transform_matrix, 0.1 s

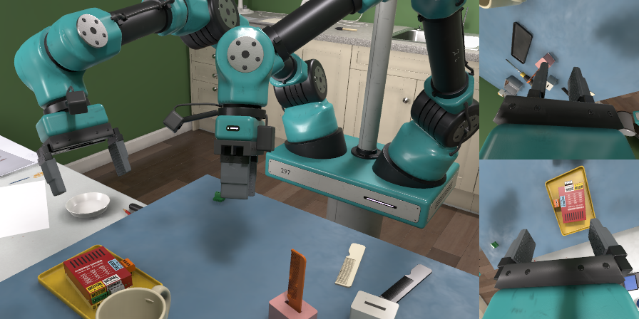R 826 -103 155, 10 51 -85, 98 -20 0, 94. L 719 102 157, 33 21 -92, -85 -36 -38, 36. Camera 1186 463 478, -72 -55 -42, -61 79 1
right matrix: 0.170 0.980 0.104 0.826 0.836 -0.199 0.511 -0.103 0.522 0.000 -0.853 0.155; gripper: 0.094
left matrix: 0.410 -0.851 0.327 0.719 -0.910 -0.359 0.206 0.102 -0.058 -0.383 -0.922 0.157; gripper: 0.036

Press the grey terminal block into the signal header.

right matrix: 0.171 0.980 0.100 0.823 0.837 -0.198 0.511 -0.104 0.521 -0.003 -0.854 0.161
left matrix: 0.410 -0.851 0.328 0.719 -0.910 -0.359 0.207 0.101 -0.058 -0.383 -0.922 0.157
